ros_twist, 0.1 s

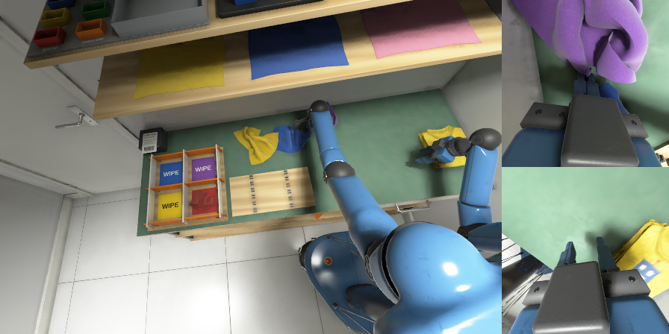R 449 -211 102, 22 27 -94, 77 -64 0, 42. L 729 189 17, 27 0 -96, -96 1 -27, 6. Base. Camera 112 444 1044, 39 6 -92, -11 -99 -11

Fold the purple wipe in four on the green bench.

right_twist: {linear: {x: 0.000, y: 0.000, z: 0.000}, angular: {x: 0.00, y: 0.00, z: 0.00}}
right_gripper: {position: 0.042}
left_twist: {linear: {x: 0.000, y: 0.000, z: 0.000}, angular: {x: 0.00, y: 0.00, z: 0.00}}
left_gripper: {position: 0.007}
cmd_vel: {linear: {x: 0.000, y: 0.000}, angular: {z: 0.00}}
